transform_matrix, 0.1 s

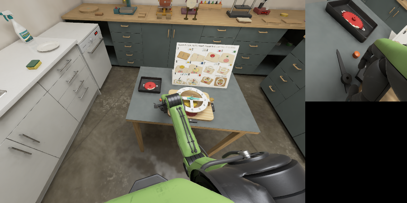R 533 -213 32, 0 0 -100, 98 -19 0, 23, tips 17 21 106, 16 73 108, 6 44 74, -10 40 66. Base. Camera 122 -20 669, 59 -17 -79, -27 -96 0
matrix: 0.190 0.982 -0.003 0.533 0.982 -0.190 0.000 -0.213 0.000 -0.003 -1.000 0.032; gripper: 0.023; thumb: 0.017 0.021 0.106; index: 0.016 0.073 0.108; middle: 0.006 0.044 0.074; ring: -0.010 0.040 0.066
base: 0.000 0.000 0.000

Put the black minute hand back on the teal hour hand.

matrix: 0.185 0.983 -0.004 0.533 0.983 -0.185 0.000 -0.211 0.000 -0.004 -1.000 0.030
